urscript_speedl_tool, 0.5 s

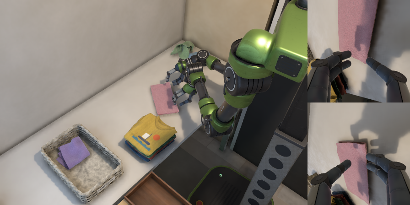R 118 1172 1326, -53 84 -9, 83 54 14, 31, tips 0 -25 146, 12 23 147, -12 24 147. L 149 1172 1143, -56 82 -12, 80 57 17, 31, tips 0 24 146, 12 -24 147, -12 -23 146. Base. Camera 2050, 1 72 70, 100 -1 0

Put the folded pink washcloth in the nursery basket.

speedl(in_tool([0.028, -0.006, -0.070, -0.15, 0.00, 0.02]), a=5) # right
rq_move(189) # right
set_thumb([0.000, 0.000, 0.000]) # right
set_index([0.000, 0.003, 0.000]) # right
set_middle([0.000, 0.000, 0.000]) # right
speedl(in_tool([0.012, -0.031, -0.035, -0.19, -0.14, -0.25]), a=5) # left
rq_move(189) # left
set_thumb([0.000, 0.000, 0.000]) # left
set_index([0.000, 0.000, 0.000]) # left
set_middle([0.000, -0.003, 0.000]) # left
set_base([0.000, 0.000, 0.000])
